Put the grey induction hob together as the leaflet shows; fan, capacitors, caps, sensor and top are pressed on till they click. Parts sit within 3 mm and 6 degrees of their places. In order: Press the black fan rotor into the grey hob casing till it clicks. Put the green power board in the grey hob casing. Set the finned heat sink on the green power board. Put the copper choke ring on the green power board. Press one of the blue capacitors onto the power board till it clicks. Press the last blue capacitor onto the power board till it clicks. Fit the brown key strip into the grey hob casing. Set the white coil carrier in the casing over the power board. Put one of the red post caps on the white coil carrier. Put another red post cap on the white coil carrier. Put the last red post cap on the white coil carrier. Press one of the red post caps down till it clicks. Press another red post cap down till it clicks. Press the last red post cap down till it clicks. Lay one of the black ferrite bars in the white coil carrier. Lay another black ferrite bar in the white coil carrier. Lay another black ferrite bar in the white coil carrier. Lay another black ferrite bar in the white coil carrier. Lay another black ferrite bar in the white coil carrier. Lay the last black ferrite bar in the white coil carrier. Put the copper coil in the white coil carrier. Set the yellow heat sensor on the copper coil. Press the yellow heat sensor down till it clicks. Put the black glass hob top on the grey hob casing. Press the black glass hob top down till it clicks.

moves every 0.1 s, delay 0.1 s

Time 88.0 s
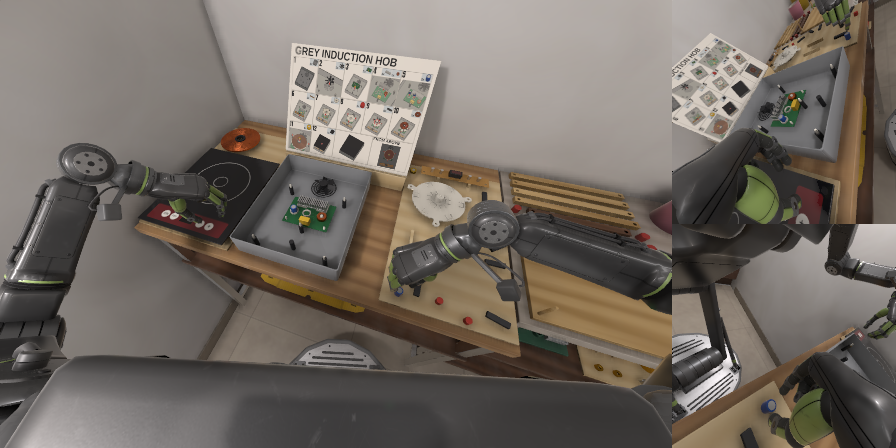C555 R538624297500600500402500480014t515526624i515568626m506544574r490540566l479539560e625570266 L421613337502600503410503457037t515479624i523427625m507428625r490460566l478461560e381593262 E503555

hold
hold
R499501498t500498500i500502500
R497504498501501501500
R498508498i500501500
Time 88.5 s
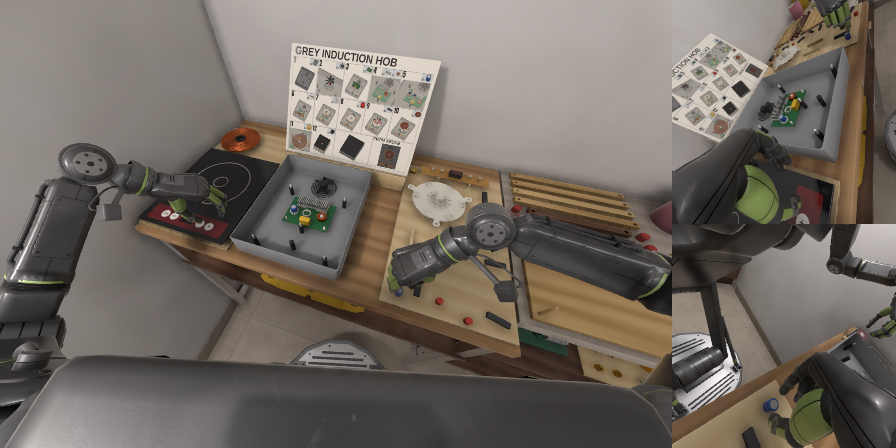C555 R538625296500600500402500480014t515526624i515568626m506544574r490540566l479539560e625571266 L421613337502600503410503457037t515479624i523427625m507428625r490460566l478461560e382593262 E503555

R500511499
R500509499
R500506499
R501503499
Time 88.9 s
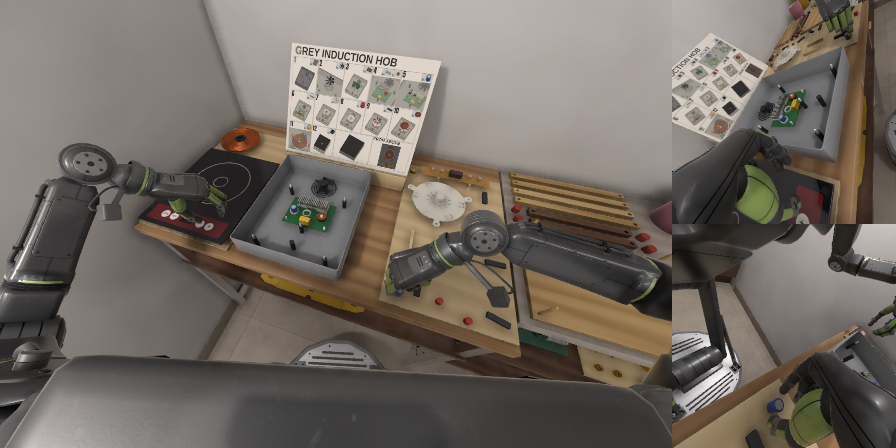C555 R537629296499600501402500481017t515525624i515569626m506544574r490540566l479539560e625572266 L421613337502600503410503457037t515479624i523427625m507428625r490460566l478461560e382593262 E503555

R501501499
hold
hold
Rt500504500i500495500
hold
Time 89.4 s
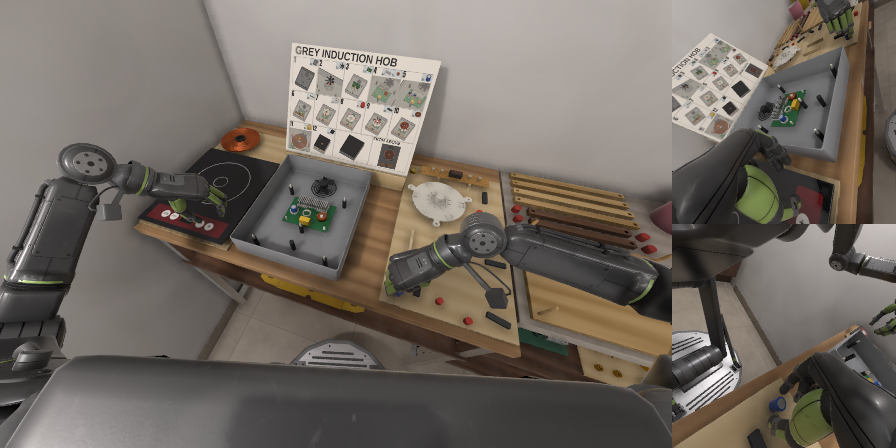C555 R537630296499600501402500481016t515525624i516568626m506544574r490540566l479539560e625573265 L421613337502600503410503457037t515479624i523427625m507428625r490460566l478461560e382593262 E503555

Rt500504500i500495500
Rt500504500i500494500
Ri500494500
Rt500503500i500494500
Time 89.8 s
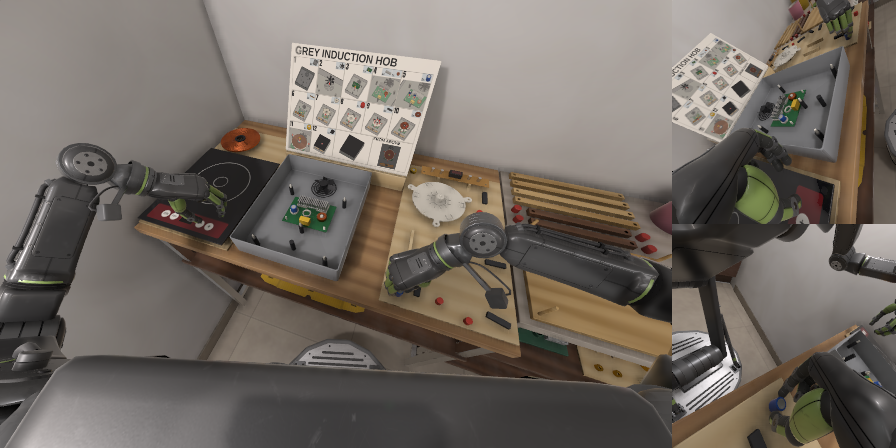C555 R537630296499600501402500481008t515530624i516561626m506544574r490540566l479539560e625573265 L421613337502600503410503457037t515479624i523427625m507428625r490460566l478461560e382593262 E503555

Rt500501500
Rt501510497i502489496m500500499r500500499l500500499
Rt502522492i504478490m501500497r500500497l500500497
Rt504531487i506471485
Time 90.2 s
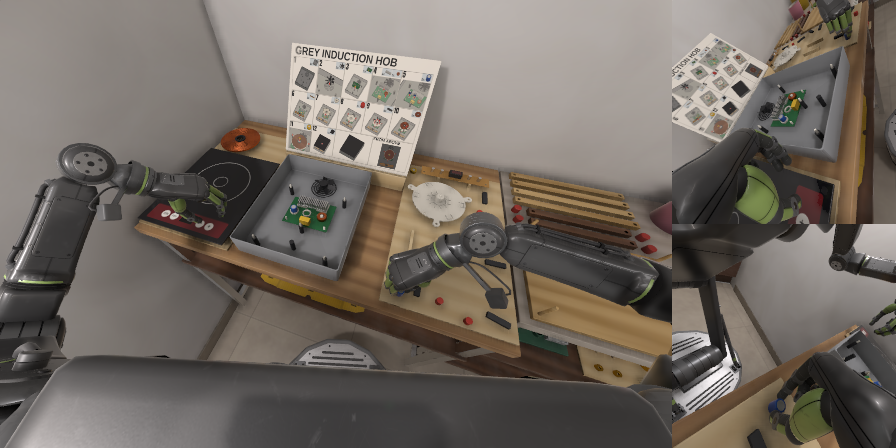C555 R537630296499600501402500481006t515530624i516559626m506544574r490540565l479539559e625573265 L421613337502600503410503457037t515479624i523427625m507428625r490460566l478461560e382593262 E503555

R500493499m500500497r500500497
R500481500m500500497r500500497l501501497
R496468504500501500500m500500497
R489459511500502500500t503529488m500500497r500500497e495488518
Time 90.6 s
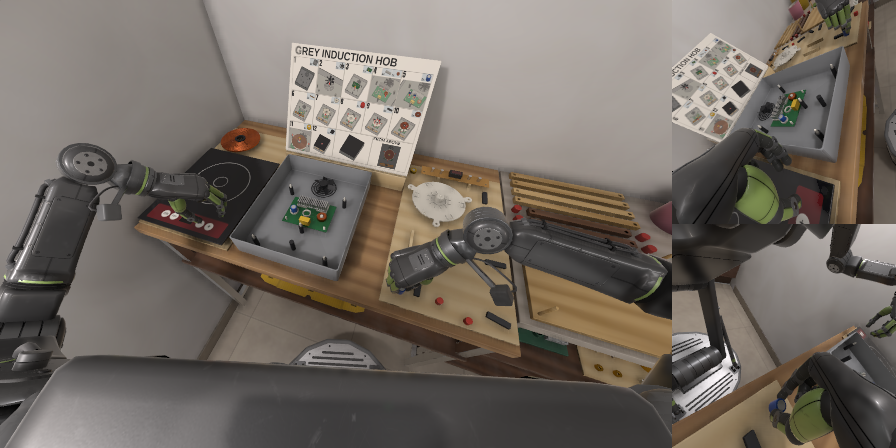C555 R537623297499600501402500481004t515532624i516558625m506544570r490540561l479540555e625571267 L421613337502600503410503457037t515479624i523427625m507428625r490460566l478461560e381593262 E503555

R479460520500503500500m500500497r500500497l500500498
R470469529500503500500
R464479534500504500500m500500497r500501497l500500498
R462487537500504500500
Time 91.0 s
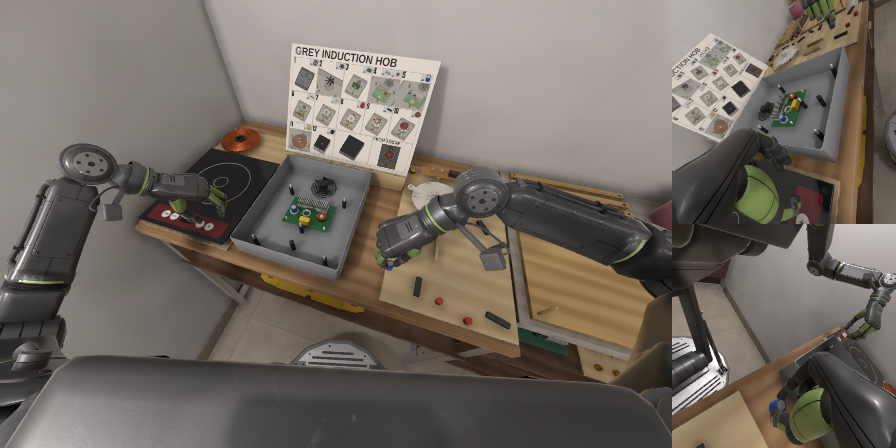C555 R527610307499600501401500485004t515532624i516558625m507544567r491540559l479540553e619569278 L421613337502600503410503457037t515479624i523427625m507428625r490460566l478461560e382593262 E503555

R462492537500504500500
R462496537501505500500m500500497r499501499l500501499
R462498538501505500500e461499532
R462500538501505501500e460497529
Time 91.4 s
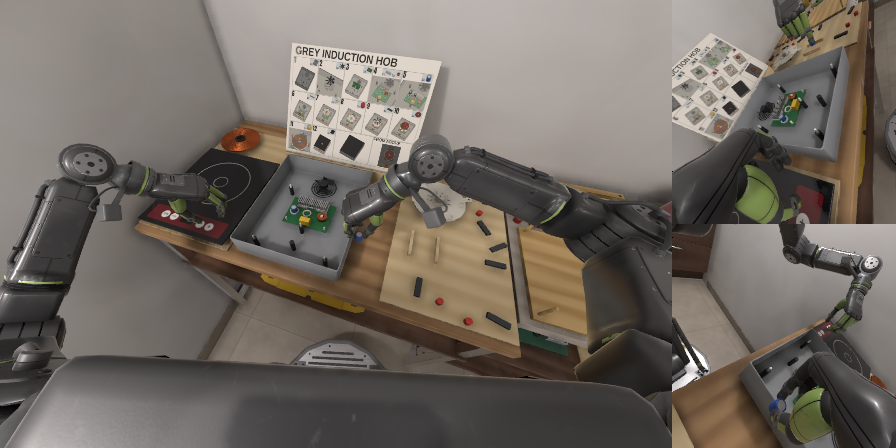C555 R510607323500600500400500492004t515532624i516558625m507544564r490541557l479540552e604571295 L421613337502600503410503457037t515479624i523427625m507428625r490460566l478461560e382593261 E503555

R461501538501504501500m500501499r500501499l500501499
R462502538501504501500
R462505538501504500500
R464509537501504500500
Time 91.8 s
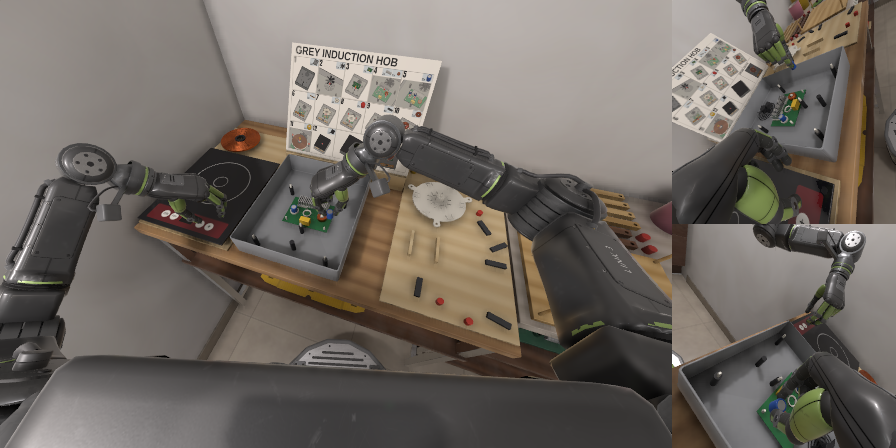C555 R491608342500600500400500499005t515532624i516558625m507545562r490542556l478542551e580570308 L421613337502600503410503457037t515479624i523427625m507428625r490460566l478461560e382593261 E503555

R466517534501504501500
R471526530501504501500
R480532521501503500500
R491531510502502500500
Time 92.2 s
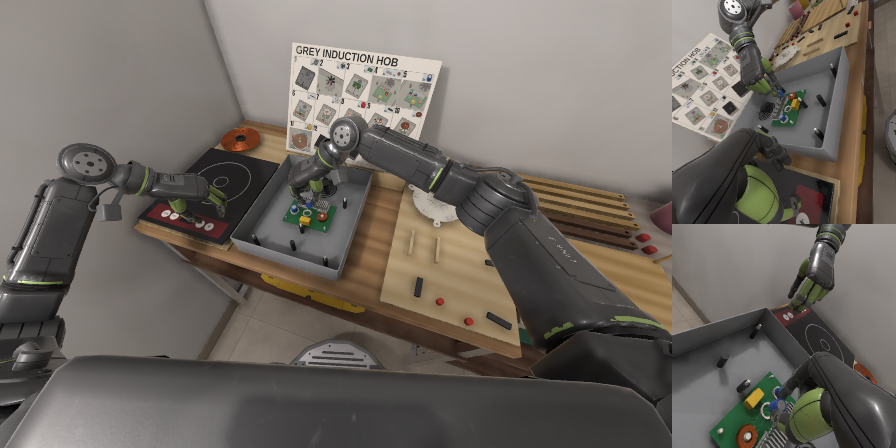C555 R478618355500600500400500504005t515532624i516558625m507545562r490542556l478542551e563573311 L421613337502600503410503457037t515479624i523427625m507428625r490460566l478461560e382593261 E503555

R498522503
R501509499
hold
R502500499
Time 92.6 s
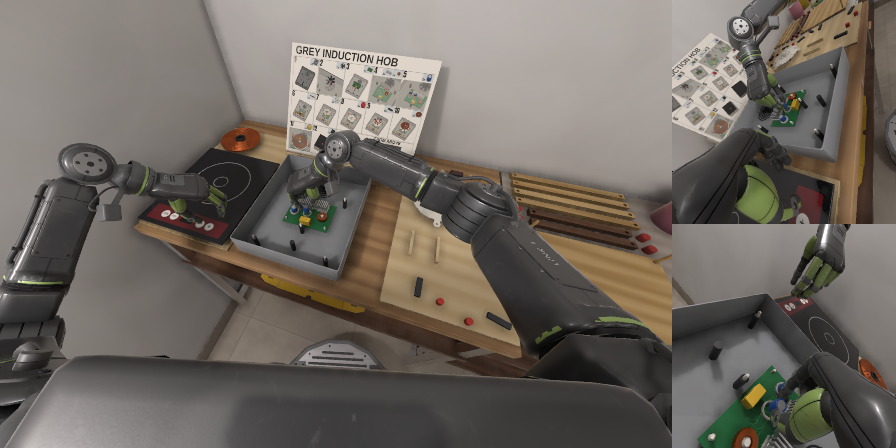C555 R477624356500600501400499505005t515532624i516558625m507545562r490542556l478542551e561576310 L421613337502600503410503457037t515479624i523427625m507428625r490460566l478461560e382593261 E503555

hold
hold
R502501499500500501500
R502502499
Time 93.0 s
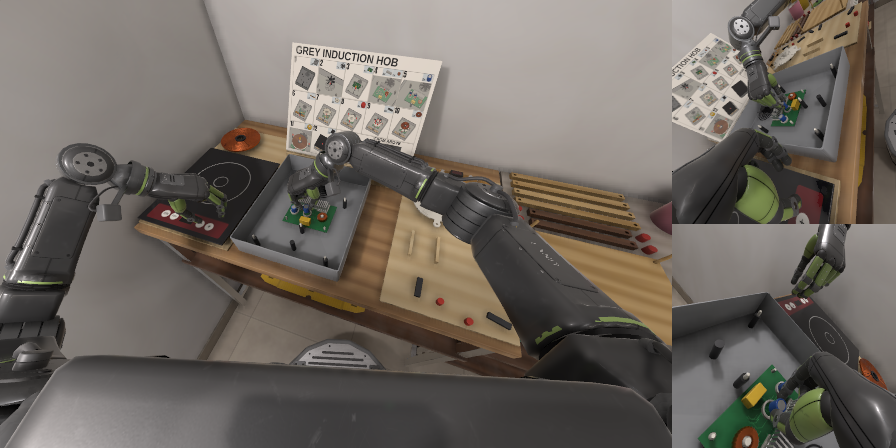C555 R477625356499600501400499505005t515532624i516558625m507545562r490542556l478542551e561576310 L421613337502600503410503457037t515479624i523427625m507428625r490460566l478461560e382593261 E503555

R501503499
R500503499
R501504499
R501503499
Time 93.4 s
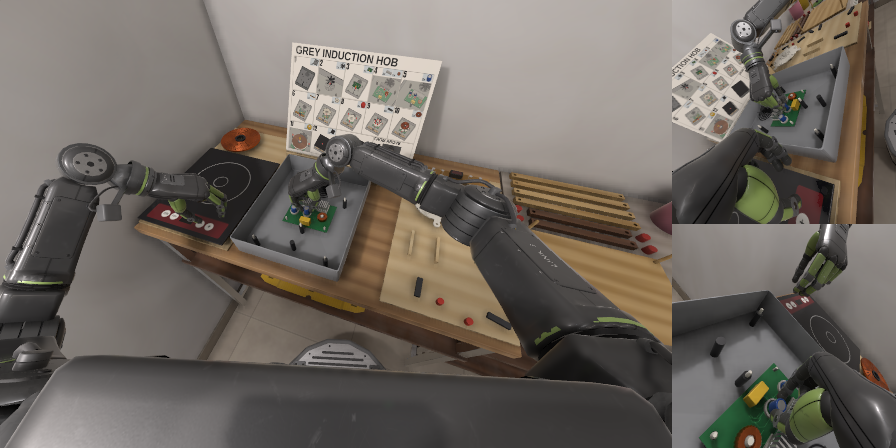C555 R477626356499600501400499505005t515532624i516558625m507545562r490542556l478542551e561577310 L421613337502600503410503457037t515479624i523427625m507428625r490460566l478461560e382593261 E503555

R501502499
R501501499
R501502499
R501503499
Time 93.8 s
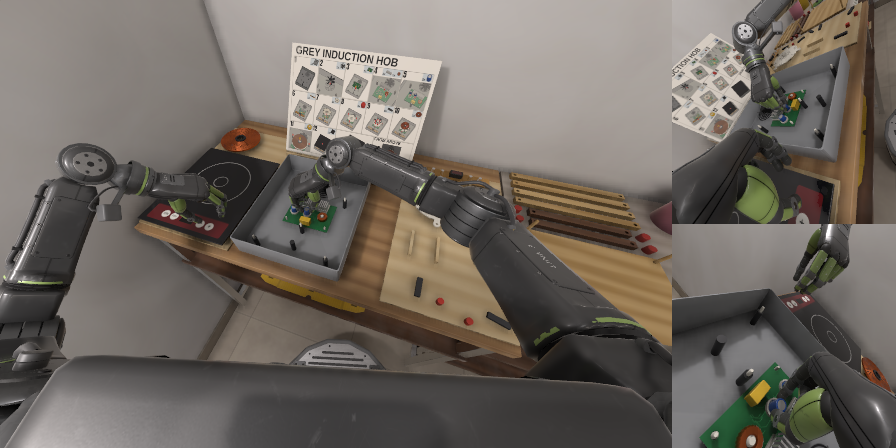C555 R477628356499600501400499505005t515532624i516558625m507545562r490542556l478542551e561578310 L421613337502600503410503457037t515479624i523427625m507428625r490460566l478461560e382593261 E503555

R501499499
hold
Rt504530487r500501500
hold
hold
